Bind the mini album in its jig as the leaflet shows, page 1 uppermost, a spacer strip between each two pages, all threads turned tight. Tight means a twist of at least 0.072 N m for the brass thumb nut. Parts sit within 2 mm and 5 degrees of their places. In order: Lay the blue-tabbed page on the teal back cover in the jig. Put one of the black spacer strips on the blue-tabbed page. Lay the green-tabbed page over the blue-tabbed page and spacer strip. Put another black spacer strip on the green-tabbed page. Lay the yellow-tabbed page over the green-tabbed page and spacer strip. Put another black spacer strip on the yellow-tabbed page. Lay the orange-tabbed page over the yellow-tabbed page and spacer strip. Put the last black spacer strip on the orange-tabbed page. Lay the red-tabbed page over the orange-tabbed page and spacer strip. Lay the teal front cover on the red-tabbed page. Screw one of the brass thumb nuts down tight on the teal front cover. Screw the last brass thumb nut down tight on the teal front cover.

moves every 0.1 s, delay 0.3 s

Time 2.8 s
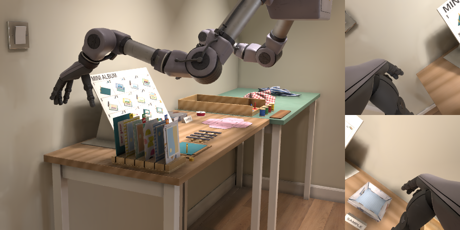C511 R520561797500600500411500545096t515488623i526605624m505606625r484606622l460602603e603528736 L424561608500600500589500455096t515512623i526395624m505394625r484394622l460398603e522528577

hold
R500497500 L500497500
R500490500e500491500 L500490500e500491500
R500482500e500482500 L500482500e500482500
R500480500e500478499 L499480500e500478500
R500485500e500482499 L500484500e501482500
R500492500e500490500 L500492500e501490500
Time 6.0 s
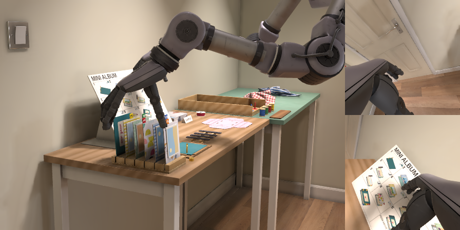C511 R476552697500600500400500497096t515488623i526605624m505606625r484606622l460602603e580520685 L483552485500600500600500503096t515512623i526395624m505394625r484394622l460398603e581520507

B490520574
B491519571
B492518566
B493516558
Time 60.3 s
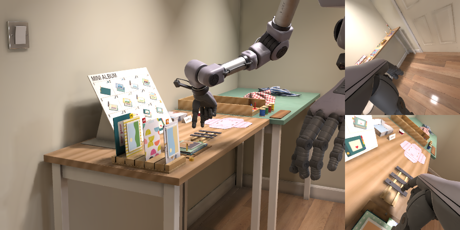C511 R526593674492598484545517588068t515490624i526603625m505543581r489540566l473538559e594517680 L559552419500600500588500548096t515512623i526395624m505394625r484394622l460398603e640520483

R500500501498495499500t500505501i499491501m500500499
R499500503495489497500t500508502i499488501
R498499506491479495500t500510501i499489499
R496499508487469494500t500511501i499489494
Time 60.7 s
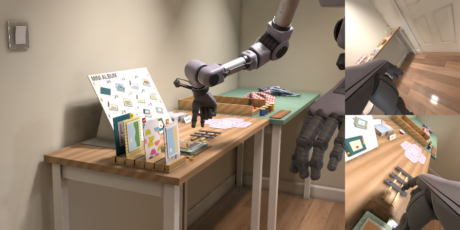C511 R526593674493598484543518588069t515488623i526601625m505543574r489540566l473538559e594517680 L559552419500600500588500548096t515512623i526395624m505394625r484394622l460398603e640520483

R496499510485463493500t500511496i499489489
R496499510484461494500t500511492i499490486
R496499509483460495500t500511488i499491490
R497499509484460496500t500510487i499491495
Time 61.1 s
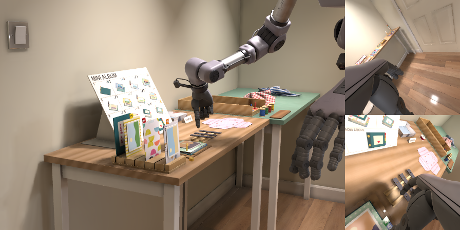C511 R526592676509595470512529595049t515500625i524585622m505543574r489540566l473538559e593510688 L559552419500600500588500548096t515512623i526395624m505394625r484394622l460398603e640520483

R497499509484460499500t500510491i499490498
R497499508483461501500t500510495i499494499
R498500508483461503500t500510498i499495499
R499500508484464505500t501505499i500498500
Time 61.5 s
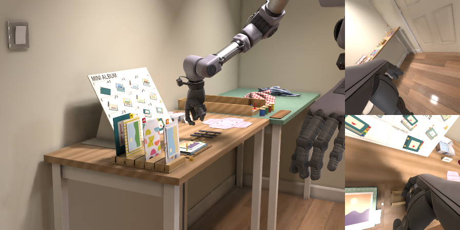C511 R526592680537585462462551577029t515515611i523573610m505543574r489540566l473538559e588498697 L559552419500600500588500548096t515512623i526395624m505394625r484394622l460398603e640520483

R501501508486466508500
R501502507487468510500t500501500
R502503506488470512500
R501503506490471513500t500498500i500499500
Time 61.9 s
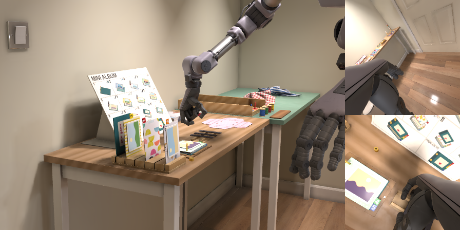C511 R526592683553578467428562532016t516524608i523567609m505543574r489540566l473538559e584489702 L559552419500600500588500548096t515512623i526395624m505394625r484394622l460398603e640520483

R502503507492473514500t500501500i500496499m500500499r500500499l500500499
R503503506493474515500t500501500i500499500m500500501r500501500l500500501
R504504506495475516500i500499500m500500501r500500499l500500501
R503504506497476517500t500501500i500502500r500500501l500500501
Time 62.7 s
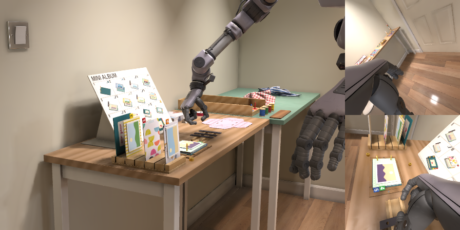C511 R527595689536593487415526453014t516526608i523566609m505543575r489540566l473538560e581483704 L559552419500600500588500548096t515512623i526395624m505394625r484394622l460398603e640520483

R505506505502483516500
R504505504502486514500
R503504503502490510500
R501502501502494506500
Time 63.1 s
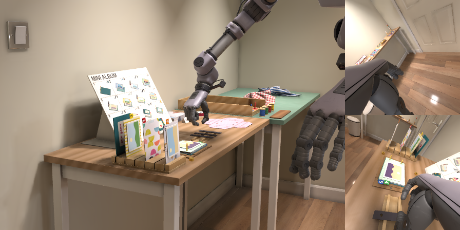C511 R528597692514599496429507430014t516526608i523566609m505543574r489540566l473538560e582482705 L559552419500600500588500548096t515512623i526395624m505394625r484394622l460398603e640520483

R500501500501497503500
R500500500500499501500
hold
hold
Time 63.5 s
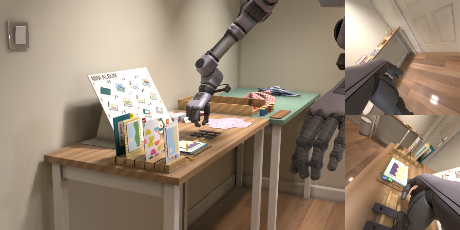C511 R528599693501600500438500422014t516526608i523566609m505543574r489540566l473538560e584483705 L559552419500600500588500548096t515512623i526395624m505394625r484394622l460398603e640520483

R500505500
R500511500500499500500
R501517500
R500520500
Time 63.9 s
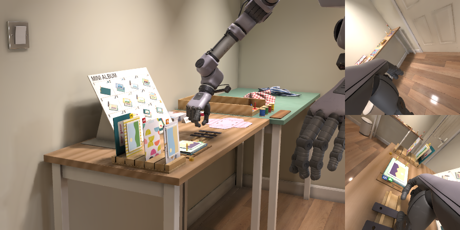C511 R528599693500600500438500421014t516526608i523566609m505543574r489540566l473538560e584483705 L559552419500600500588500548096t515512623i526395624m505394625r484394622l460398603e640520483

R500519500
R500515500
R500509500
R500505500t500502500i500499500
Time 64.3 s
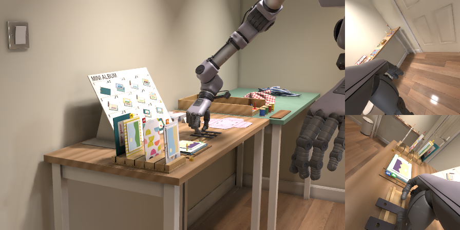C511 R528606693500600499439500421014t516526608i523566609m505543574r489540566l473538560e586492701 L559552419500600500588500548096t515512623i526395624m505394625r484394622l460398603e640520483

Rt500505500i500496500
Ri500496500
Ri500495500
Rt500502500i500495500
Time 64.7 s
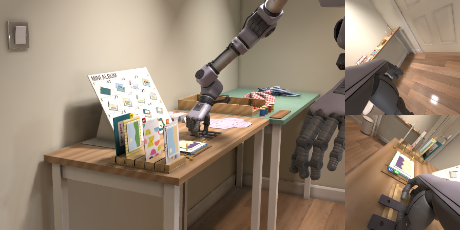C511 R528610693500600500439500421013t516527608i523566609m505543574r489540566l473538560e586497697 L559552419500600500588500548096t515512623i526395624m505394625r484394622l460398603e640520483

Ri500495500
Rt500502500i500495500
Rt500500499i500499499r500500499l500500499
Rt501503498i500498498m500500497r500500497l500500497
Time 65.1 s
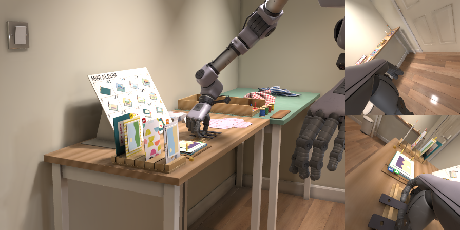C511 R528610693500600500439500421006t516531608i522560609m505543574r489540566l473538560e586497697 L559552419500600500588500548096t515512623i526395624m505394625r484394622l460398603e640520483

hold
Rt501505499i500496499m500500497r500500497
Rm500500497r500500497l500500498
Rm500500497r500500497l500500498
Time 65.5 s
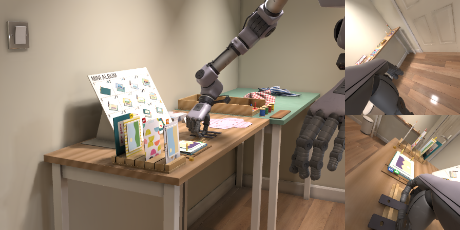C511 R528610693500600500439500421005t516531608i522559609m505544573r489540565l473538558e586497697 L559552419500600500588500548096t515512623i526395624m505394625r484394622l460398603e640520483

Rt500504499m500500497r500500497l500500498
Rm500500497r500500497l500500498
hold
R500499500i500496498m500500497r500501498l500501498
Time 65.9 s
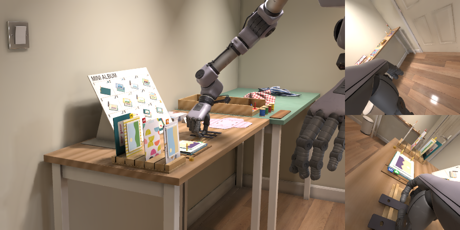C511 R528610693500600500439500421005t516531608i522559610m505544569r489540561l473538556e586497697 L559552419500600500588500548096t515512623i526395624m505394625r484394622l460398603e640520483

R500496500
R500492499
R498487497
R494479489t501505499i500495498m500501500r500501499l500501499
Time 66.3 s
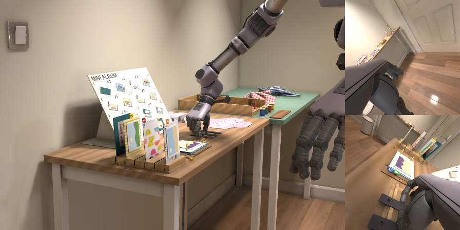C511 R528609693500600500439500421005t515531608i522558610m505544565r488541558l473538554e586497698 L559552419500600500588500548096t515512623i526395624m505394625r484394622l460398603e640520483

R491475479
R487482467
R484492458
R482499454
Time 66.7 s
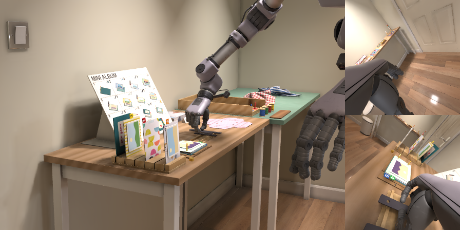C511 R527602690500600500439500421005t515531609i522558610m505544565r488542557l473539553e586490702 L559552419500600500588500548096t515512623i526395624m505394625r484394622l460398603e640520483

R480500453
R479501450
R478501449
R479501452
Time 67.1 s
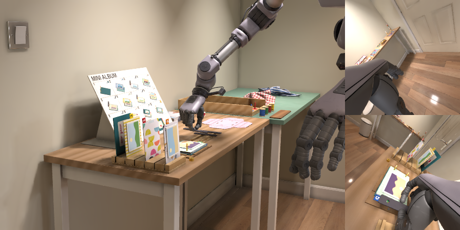C511 R520599672501600500439500421005t515531609i522558610m505545565r488542557l472539552e587490702 L559552419500600500588500548096t515512623i526395624m505394625r484394622l460398603e640520483

R482501460
R488501472
R493500483
R497500493
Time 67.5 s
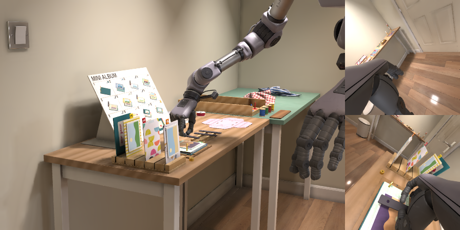C511 R511599652501600500439500421005t515531609i522558610m505545565r488542557l472539552e590506691 L559552419500600500588500548096t515512623i526395624m505394625r484394622l460398603e640520483

hold
hold
hold
hold
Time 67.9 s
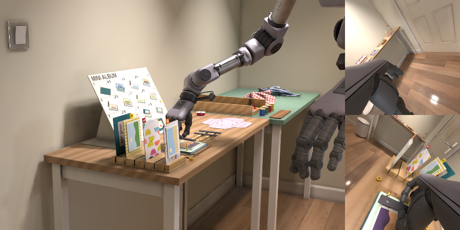C511 R508600645500600500439500421005t515531609i522558610m505545565r488542557l472539552e590513684 L559552419500600500588500548096t515512623i526395624m505394625r484394622l460398603e640520483

R498501496
R495502491
R492502486500501500500
R491503485
R494505489
R498506495
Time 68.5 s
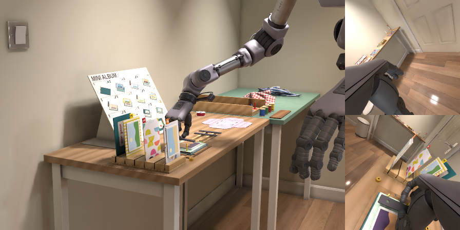C511 R507600643500600500439500421005t515531609i522558610m505545565r488542557l472539552e590514683 L559552419500600500588500548096t515512623i526395624m505394625r484394622l460398603e640520483

R500505500
R500503500
hold
hold
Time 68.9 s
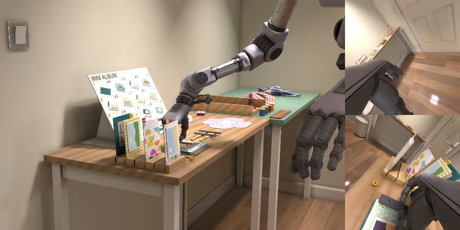C511 R505602639500600500438500422005t515531609i522558610m505545565r488542557l472539552e589518677 L559552419500600500588500548096t515512623i526395624m505394625r484394622l460398603e640520483

hold
hold
R499500499
hold
R500501499
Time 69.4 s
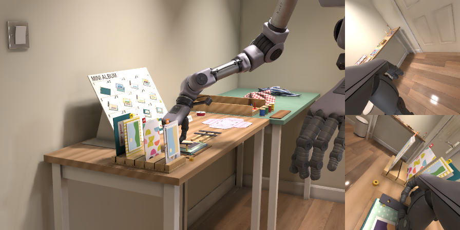C511 R505603639500600500438500421005t515531609i522558610m505545565r488542557l472539552e589519677 L559552419500600500588500548096t515512623i526395624m505394625r484394622l460398603e640520483

R500501500
R500501500
R500501501
R501501502
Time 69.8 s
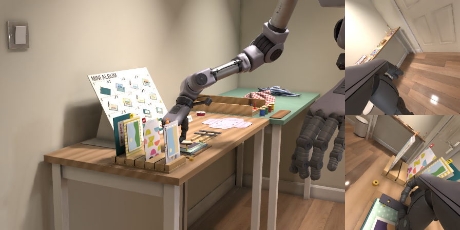C511 R505603639500600500438500421005t515531609i522558610m505545565r488542557l472539552e589519676 L559552419500600500588500548096t515512623i526395624m505394625r484394622l460398603e640520483

hold
R500501500
hold
R499501499
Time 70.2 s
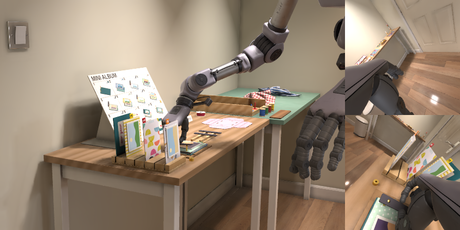C511 R505603639500600500438500422005t515531609i522558610m505545565r488542557l472539552e589519676 L559552419500600500588500548096t515512623i526395624m505394625r484394622l460398603e640520483

hold
hold
hold
R500502500501500501500
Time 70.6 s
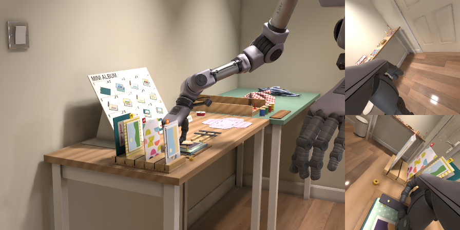C511 R505604639500600500438500422005t515531609i522558610m505545565r488542557l472539552e588519676 L559552419500600500588500548096t515512623i526395624m505394625r484394622l460398603e640520483

R500504500503500503500
R501507499505500504500
R501509499507500505500t502506497
R500508499506500505500
R500506499504500503500t501504498i500497499
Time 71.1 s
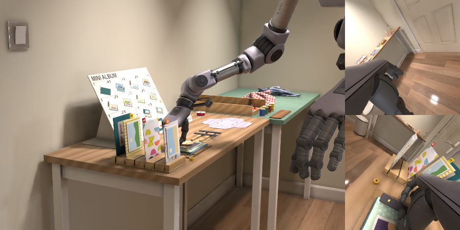C511 R505604639498600502438501421005t515531609i522558610m505545565r488542557l472539552e589520675 L559552419500600500588500548096t515512623i526395624m505394625r484394622l460398603e640520483

R500503500502500502500t500501499i500499499
Rt500499500i500501500
hold
Rt500499500i500502500
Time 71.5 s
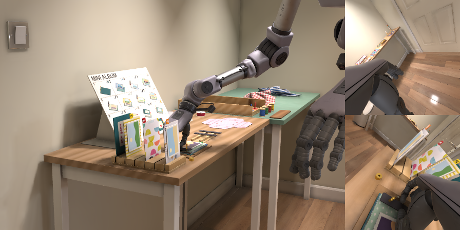C511 R505607639492599510438503422005t515531609i522558610m505545565r488542557l472539552e592523671 L559552419500600500588500548096t515512623i526395624m505394625r484394622l460398603e640520483

Rt500497500i500505500m500499504r500499503l500499503
Rt500494500i501508500m500500506r500499505l500499504
Rt500495500m500500506r500498506l500498505
Rt500498500m500500505r500499505l500499504
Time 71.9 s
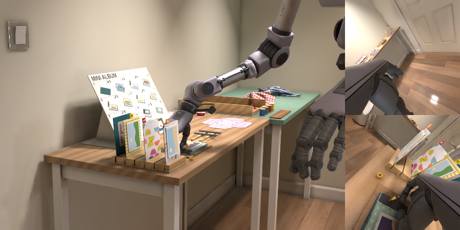C511 R505608639492599510438503422006t515530609i522559610m505545565r488542557l472539552e593523671 L559552419500600500588500548096t515512623i526395624m505394625r484394622l460398603e640520483

Rm500499504r500499504l500499503
R500499500l500500502
R500495500r500500502
R500489501
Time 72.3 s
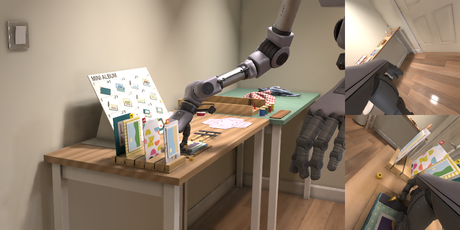C511 R505608639492599510438503422015t515525609i523567610m505544571r489540563l473538557e593523671 L559552419500600500588500548096t515512623i526395624m505394625r484394622l460398603e640520483

R501481503
R502476505
R503479505
R502486504
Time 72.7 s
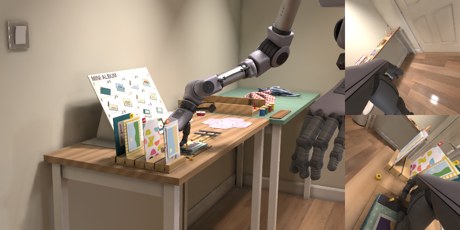C511 R505606639492599510438503422014t515526609i523567610m505543574r489540566l473538559e593522672 L559552419500600500588500548096t515512623i526395624m505394625r484394622l460398603e640520483

R501494502
R500498501
hold
hold
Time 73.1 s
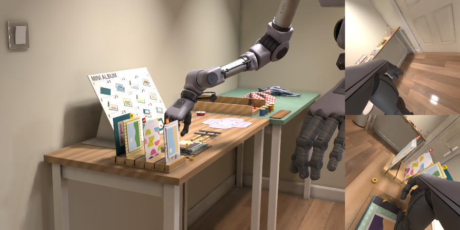C511 R506597641492599510438503422014t515526609i523567610m505543574r489540566l473538559e594518680 L559552419500600500588500548096t515512623i526395624m505394625r484394622l460398603e640520483

Rt500499501i500502502m500500501
Rt500494507i501509510m500501512
Rt500480515i502523516m500515535
Rt500473514i503531512m500537547
Rt500469507i502527504m500558538
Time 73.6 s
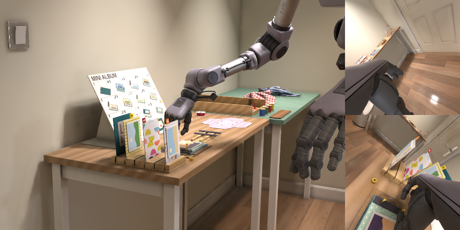C511 R506597641492599510438503422015t515525609i523568611m505543575r489540566l473538559e594517680 L559552419500600500588500548096t515512623i526395624m505394625r484394622l460398603e640520483

Ri501514500m500545518
Ri501506499m500528502
Rt500496499i500503499m500512499
hold
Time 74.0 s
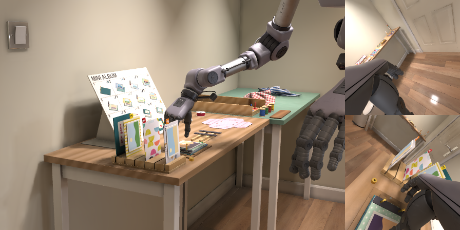C511 R506597641492599510438503422084t515495625i526601625m505587625r489540566l473538559e594517680 L559552419500600500588500548096t515512623i526395624m505394625r484394622l460398603e640520483

Ri500501500
R499498500500501500500t500503501i499493501m500494500
R497495500500504499500t500506501i499489501m500489500
R494490499500508499500t500510501i499487501m500488500
